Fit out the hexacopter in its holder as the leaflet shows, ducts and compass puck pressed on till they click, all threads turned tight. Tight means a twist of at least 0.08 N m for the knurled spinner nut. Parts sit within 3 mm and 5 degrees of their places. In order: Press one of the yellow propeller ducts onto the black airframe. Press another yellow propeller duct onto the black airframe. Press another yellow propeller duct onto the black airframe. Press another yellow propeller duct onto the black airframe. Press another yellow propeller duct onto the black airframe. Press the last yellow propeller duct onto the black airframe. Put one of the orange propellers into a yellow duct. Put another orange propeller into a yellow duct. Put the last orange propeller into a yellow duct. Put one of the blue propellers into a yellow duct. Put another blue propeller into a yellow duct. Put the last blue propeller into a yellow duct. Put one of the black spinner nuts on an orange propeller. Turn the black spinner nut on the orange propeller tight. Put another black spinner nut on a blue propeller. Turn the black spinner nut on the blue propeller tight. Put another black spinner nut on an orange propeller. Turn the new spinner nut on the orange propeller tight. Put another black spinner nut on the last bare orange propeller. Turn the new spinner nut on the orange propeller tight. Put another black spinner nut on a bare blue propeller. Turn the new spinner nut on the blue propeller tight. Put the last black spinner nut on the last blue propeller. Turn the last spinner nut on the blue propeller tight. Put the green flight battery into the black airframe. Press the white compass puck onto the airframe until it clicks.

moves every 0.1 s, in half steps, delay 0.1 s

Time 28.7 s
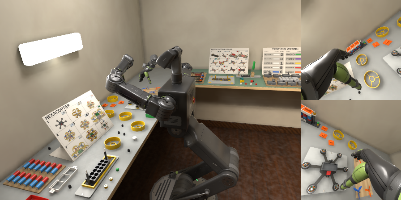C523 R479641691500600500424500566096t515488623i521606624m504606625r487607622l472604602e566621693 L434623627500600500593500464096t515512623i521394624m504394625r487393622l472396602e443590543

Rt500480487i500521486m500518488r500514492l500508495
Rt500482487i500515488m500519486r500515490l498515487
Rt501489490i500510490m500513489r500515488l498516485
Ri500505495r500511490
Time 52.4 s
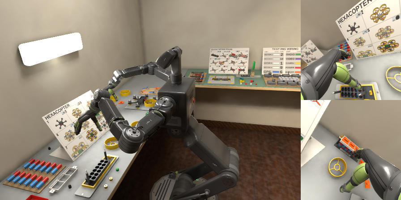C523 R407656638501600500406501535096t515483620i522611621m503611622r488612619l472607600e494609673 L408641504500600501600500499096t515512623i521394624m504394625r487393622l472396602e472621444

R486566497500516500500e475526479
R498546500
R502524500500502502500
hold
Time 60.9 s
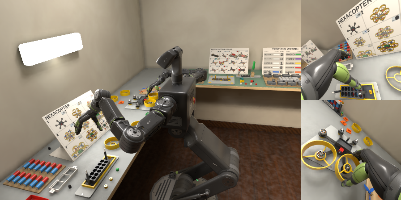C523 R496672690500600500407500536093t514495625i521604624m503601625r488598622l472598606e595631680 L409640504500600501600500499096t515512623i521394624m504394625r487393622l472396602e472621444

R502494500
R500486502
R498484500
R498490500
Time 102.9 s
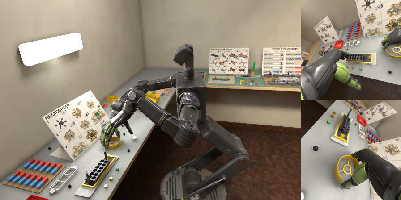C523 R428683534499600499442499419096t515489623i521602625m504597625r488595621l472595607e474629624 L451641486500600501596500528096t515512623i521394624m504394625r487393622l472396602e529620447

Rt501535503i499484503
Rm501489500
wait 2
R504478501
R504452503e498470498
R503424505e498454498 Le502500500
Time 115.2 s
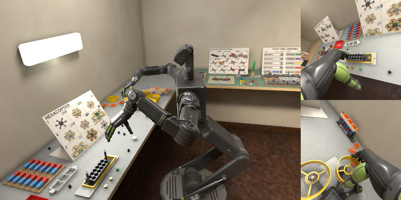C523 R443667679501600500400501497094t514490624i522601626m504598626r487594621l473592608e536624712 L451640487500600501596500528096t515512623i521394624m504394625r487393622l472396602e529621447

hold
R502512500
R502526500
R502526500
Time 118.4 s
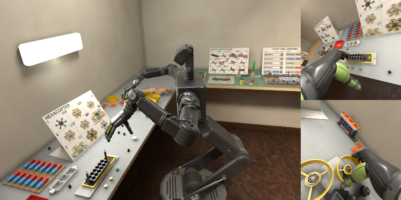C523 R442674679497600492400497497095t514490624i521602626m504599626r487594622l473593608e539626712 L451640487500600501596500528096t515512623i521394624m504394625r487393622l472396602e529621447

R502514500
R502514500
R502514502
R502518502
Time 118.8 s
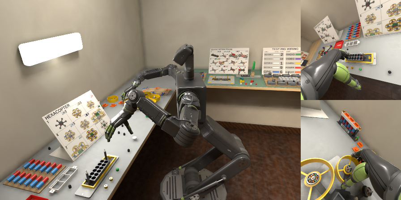C523 R442676679497600492400496497095t514490624i521602626m504599626r487594622l473593608e539626712 L451640487500600501596500528096t515512623i521394624m504394625r487393622l472396602e529621447

R502524502
R502530502t500531504i499488503
R502536502t502534504i500484503m500488499r500496500
R502540502
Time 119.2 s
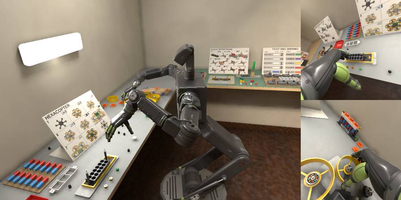C523 R442676679495600492400495497096t514490623i521602626m504599626r487594622l473593608e539627712 L452640486500600501596500528096t515512623i521394624m504394625r487393622l472396602e529621447

R502540502
Rr500499500
Rr500501500
hold
R504536503
R504524503r500498500
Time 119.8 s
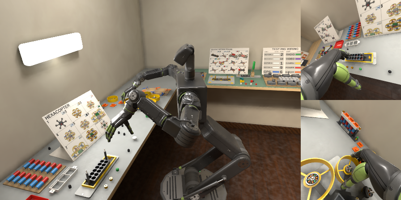C523 R442677679495600492400495497096t514489623i521601626m504598625r487593621l473593608e539627712 L452640486500600501596500528096t515512623i521394624m504394625r487393622l472396602e529621447

R504510503t501526504i499489502m500492500r500499500
R504508501t500508502i500496501m500497500l500501500
Rt500498499i500501500m500501500r500502500
Rt500496498i500503499m500503500r500504500l500503499
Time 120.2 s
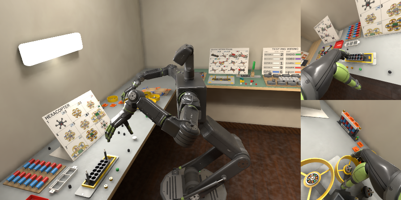C523 R442677679497600492400496497096t514489623i521601626m504598625r487593621l473594608e539627712 L451641486500600501596500528096t515512623i521394624m504394625r487393622l472396602e529621447

R504508501t500496497i500505498m500504500r500505500l500504498
Rm500503500r500504500
Rt500501501
hold
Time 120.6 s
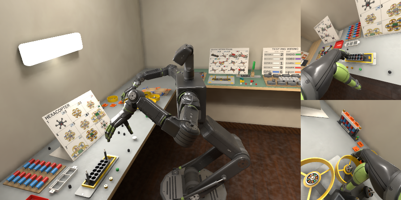C523 R442677679496600492400496497096t515484620i521605625m504602625r487598622l473595607e539627712 L451640487500600501596500528096t515512623i521394624m504394625r487393622l472396602e529621447

Ri500503498
Ri500503498
Ri500503498
Ri500503497
Ri500504497
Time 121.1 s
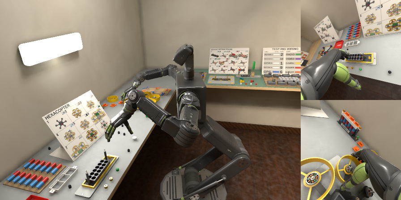C523 R442677679496600492400496497096t515486622i521605624m504603625r487599622l473595607e539627712 L451640487500600501596500528096t515512623i521394624m504394625r487393622l472396602e529621447

hold
R500494500i500501500m500506499r500506500l499507497
R500474500i500499502e500490502
R500452500500502500500t500497498i500501500m500507497r500512497l499511494e500484502
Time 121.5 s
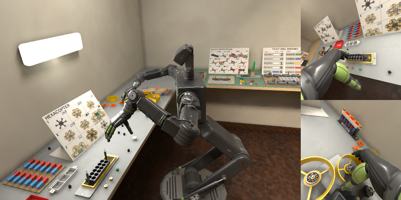C523 R442678679497600492400497497096t515486622i521609622m504604625r487601622l473597606e539627712 L451640487500600501596500528096t515512623i521394624m504394625r487393622l472396602e529621447

R502444502500512500500m500504498r500508497l500508495
R501446504500524498500i500501499l500507496
R500448508500530498500
R500454512500534498500
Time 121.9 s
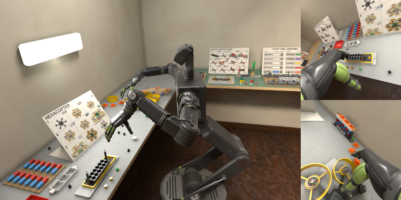C523 R442667680497600492400497507096t515484621i521607624m503611622r487611619l473607601e539624712 L451640487500600501596500528096t515512623i521394624m504394625r487393622l472396602e530620447

R501458518502536498500
R502464523503536496500
R501466529501536496500
R500470533500536498500
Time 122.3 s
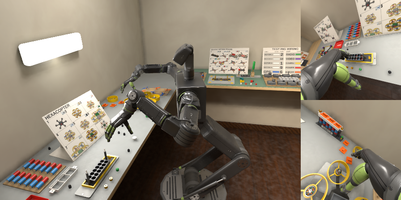C523 R442658684497600494406499533096t515483620i521607624m503611622r487612619l472609599e536622712 L451640487500600501596500528096t515512623i521394624m504394625r487393622l472396602e530620447

R499478536502536498500
R501482539502536498500
R500486541500536498500
R502488543501536496500
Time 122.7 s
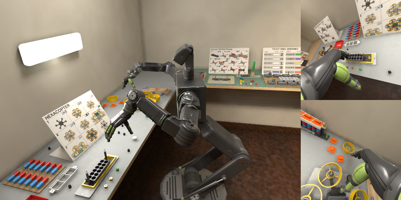C523 R442653692497600495418500558096t515483620i521607624m503611622r487612619l472609599e533621711 L451640487500600501596500528096t515512623i521394624m504394625r487393622l472396602e530620447

R502492543503536496500
R500494543502536498500
R500498543502536498500e487492495
R500498543502534498500e487492495
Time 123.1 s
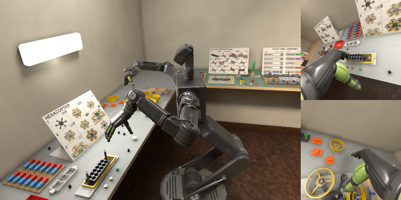C523 R443651703498600497441501580096t515483620i521607624m503611622r487612619l472609599e529620710 L451640487500600501596500528096t515512623i521394624m504394625r487393622l472396602e530620447

R502498545500536498500e479492492
R502500543501536496500
R502498543502536498500
R500496543502536498500
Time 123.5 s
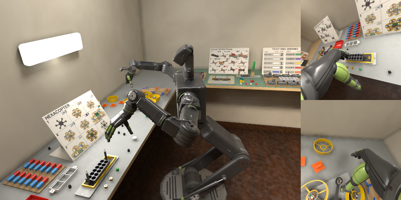C523 R443651711499600498462502592096t515483620i521607624m503611622r487612619l472609599e525619708 L451641487500600501596500528096t515512623i521394624m504394625r487393622l472396602e529621447

R500498543502536498500
R502500543502534498500
R502498541500528498500
R501498537500520498500
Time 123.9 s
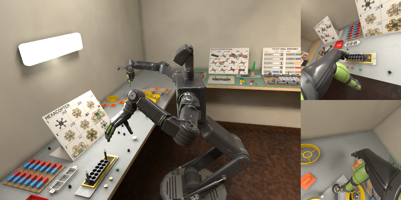C523 R443651721500600499488501599096t515483620i521607624m503611622r487612619l472609599e520618706 L451640487500600501596500528096t515512623i521394624m504394625r487393622l472396602e529621447

R502498521
hold
hold
hold
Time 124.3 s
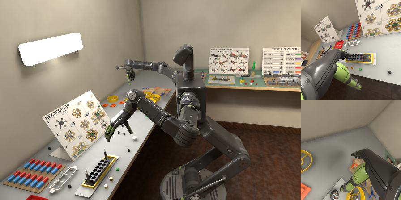C523 R443651726501600499497501600096t515483620i521607624m503611622r487612619l472609599e519618705 L451640487500600501596500528096t515512623i521394624m504394625r487393622l472396602e529621447

B500498505
B498493518
B497485535
B496479550
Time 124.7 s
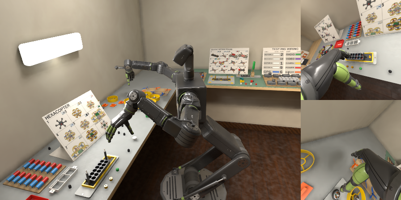C523 R440651724501600500494500600096t515483620i521607624m503611622r487612619l472609599e516618706 L453641485500600501595500530096t515512623i521394624m504394625r487393622l472396602e533621447

B495476558
B495476558
B496478551
Ri500504498 B497485538
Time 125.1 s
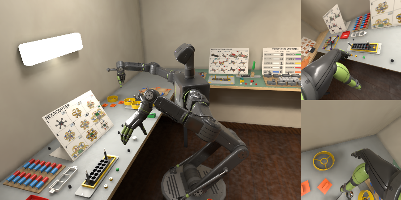C523 R420651713501600500478501598096t515483620i521607624m503611622r487612619l472609599e498618707 L473640479500600500589500545096t515512623i521394624m504394625r487393622l472396602e557621455

B499492520
hold
hold
hold
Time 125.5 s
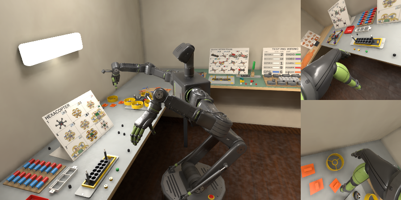C523 R411651706501600500471500596096t515483620i521607624m503611622r487612619l472609599e490618706 L481640478500600501586500552096t515512623i521394624m504394625r487393622l472396602e567621459

R502498502
hold
hold
hold
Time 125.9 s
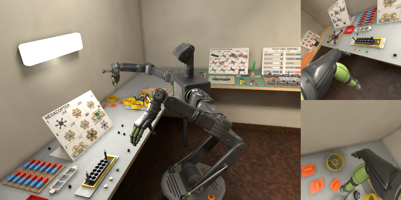C523 R411651706501600500471500596096t515483620i521607624m503611622r487612619l472609599e490618706 L481640477500600501586500551096t515512623i521394624m504394625r487393622l472396602e567621459

hold
R488506510
R474518522
R462532529
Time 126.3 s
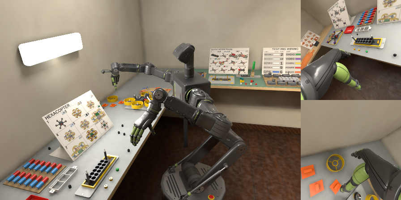C523 R409653708501600500471501596096t515483620i521607624m503611622r487612619l472609599e489618706 L481640477500600501586500551096t515512623i521394624m504394625r487393622l472396602e567621459

R455544534500500502500
R462556529
R474560522502502502500
R486550510
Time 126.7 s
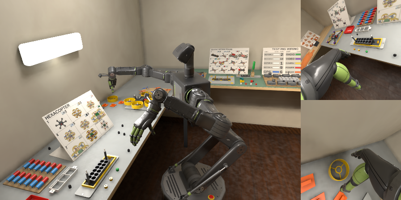C523 R401664714501600499471501596096t515483620i521607624m504611622r487612619l472609599e484621701 L481640478500600501586500551096t515512623i521394624m504394625r487393622l472396602e567621459

R497536504
R502518500
hold
hold
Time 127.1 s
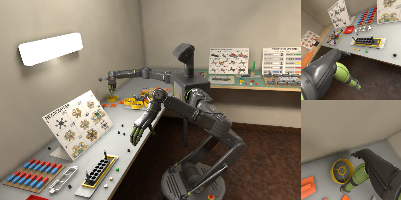C523 R400671715500600500472500596096t515483620i521607624m503611622r487612619l472609599e483625700 L481640478500600501586500551096t515512623i521394624m504394625r487393622l472396602e567621459

hold
R502512498
R503528496500498502500
R502538498
R502544500
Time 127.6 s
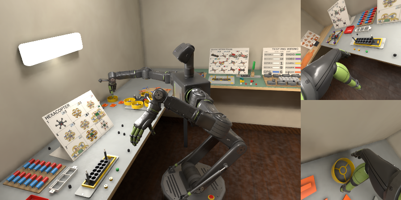C523 R400675715500600500471500596096t515483620i521607624m503611622r487612619l472609599e484627701 L481640477500600501586500551096t515512623i521394624m504394625r487393622l472396602e567621459

R502538500e500508500
R502528498
R502512498
Ri500504498
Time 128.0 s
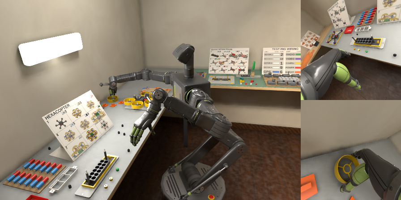C523 R400683715499600500471500596096t515483620i521607624m503611622r487612619l472609599e484628701 L481641478500600501586500551096t515512623i521394624m504394625r487393622l472396602e567622459

hold
hold
Rt501504503i500494502m501496503r500496502l500494504
hold
Rt500505502i500495501m500495502r500496502l500495503
